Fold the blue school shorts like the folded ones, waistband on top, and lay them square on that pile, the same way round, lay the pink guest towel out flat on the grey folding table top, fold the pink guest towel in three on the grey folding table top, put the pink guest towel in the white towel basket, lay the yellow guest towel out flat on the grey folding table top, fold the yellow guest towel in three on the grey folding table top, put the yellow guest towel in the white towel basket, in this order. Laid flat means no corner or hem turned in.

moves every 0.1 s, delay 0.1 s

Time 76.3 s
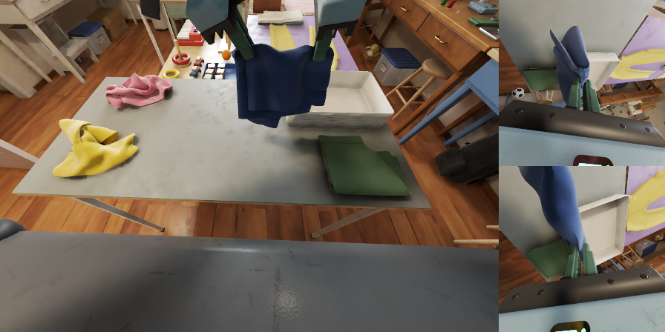C559 R534541336518593533503466594006e592499284 L500539337543585530504466594006e406509293

B499497500
B500494500
B498489500
B496483500
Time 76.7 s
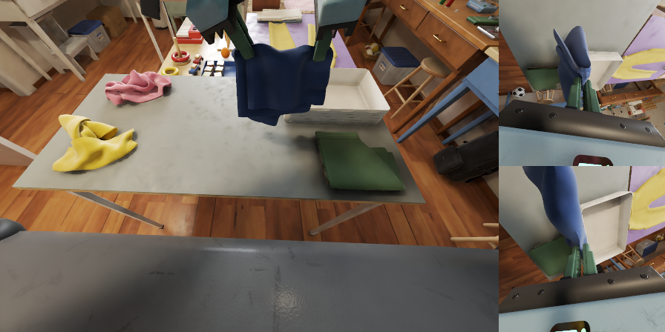C559 R534541336519593533503466594006e593498282 L501540337544585529503466594006e407509291

B495478500
B494474499
B493471499
B493468500
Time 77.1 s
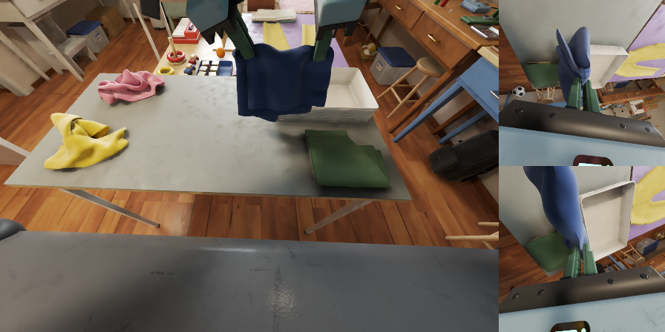C559 R534541336519593533503466594006e592498283 L501540337544585529504466594006e407509292

B493466500
B492464499
B492463499
B492463500
